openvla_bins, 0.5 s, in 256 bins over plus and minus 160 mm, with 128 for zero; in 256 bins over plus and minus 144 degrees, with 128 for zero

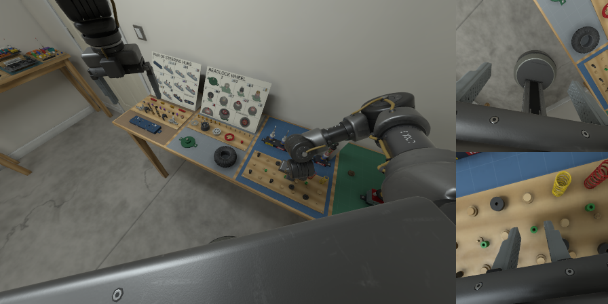R 295 97 734, 20 21 96, 88 39 -27, 35. L -264 -160 437, 0 58 81, 98 -16 11, 110. Base. Camera 723, 0 -58 -81

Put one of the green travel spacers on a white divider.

128 145 155 128 128 128 52 128 128 128 128 128 128 255 128 128 128
